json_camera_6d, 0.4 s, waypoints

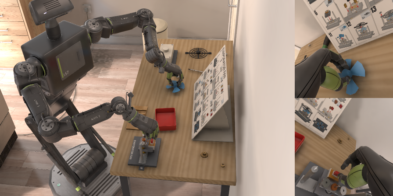R 18 172 1674, 16 76 63, 97 1 -26, 3, tips 15 35 123, 16 61 125, 7 45 64, -10 43 57, -22 42 51. L 149 -77 2045, 7 76 65, -98 18 -10, 14, tips 15 -33 124, 24 -62 125, 6 -62 125, -10 -41 58, -21 -41 53. Base. Camera 2193, -7 -75 -65
{"right": {"position": [0.018, 0.172, 1.674], "rotation": [0.206, -0.648, 0.734, 0.966, 0.014, -0.259], "gripper": 0.003, "thumb": [0.015, 0.035, 0.123], "index": [0.016, 0.061, 0.125], "middle": [0.007, 0.045, 0.064], "ring": [-0.010, 0.043, 0.057], "little": [-0.022, 0.042, 0.051]}, "left": {"position": [0.149, -0.077, 2.045], "rotation": [0.194, 0.631, -0.751, -0.979, 0.178, -0.103], "gripper": 0.014, "thumb": [0.015, -0.033, 0.124], "index": [0.024, -0.062, 0.125], "middle": [0.006, -0.062, 0.125], "ring": [-0.010, -0.041, 0.058], "little": [-0.021, -0.041, 0.053]}, "base": [0.000, 0.000, 0.000]}

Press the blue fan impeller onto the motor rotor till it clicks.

{"right": {"position": [-0.029, 0.139, 1.622], "rotation": [0.048, -0.651, 0.757, 0.986, -0.089, -0.140], "gripper": 0.004, "thumb": [0.015, 0.034, 0.124], "index": [0.016, 0.061, 0.125], "middle": [0.007, 0.042, 0.071], "ring": [-0.010, 0.041, 0.063], "little": [-0.022, 0.039, 0.055]}, "left": {"position": [0.125, -0.074, 1.965], "rotation": [0.092, 0.645, -0.759, -0.994, 0.110, -0.027], "gripper": 0.000, "thumb": [0.017, -0.046, 0.120], "index": [0.023, -0.055, 0.123], "middle": [0.006, -0.055, 0.122], "ring": [-0.011, -0.042, 0.056], "little": [-0.022, -0.042, 0.051]}, "base": [0.000, 0.000, 0.000]}
